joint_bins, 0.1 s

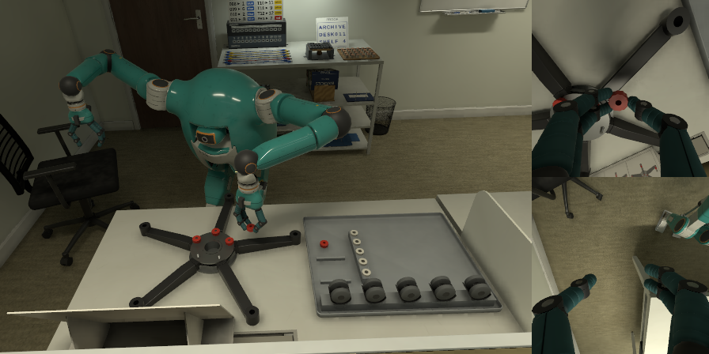R joints 114 138 -85 130 108 -88 -94, 284 -472 192, 1 0 -100, -35 94 0, 67, tips 0 -43 145, 12 41 147, -12 42 147. L joints 107 85 -81 111 -84 80 121, 487 286 109, 1 0 -100, 34 94 0, 19, tips 0 18 145, 12 -19 147, -12 -17 147. Torso joints 377. Base. Camera 1268 613 872, -78 -27 -56, -31 95 -3

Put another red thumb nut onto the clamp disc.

128 128 128 128 128 128 128 136 128 128 128 128 128 128 128 128 128 131 113 129 115 128 132 145 7 128 128 128 128 128 128 128 128 128 128 128 128 128
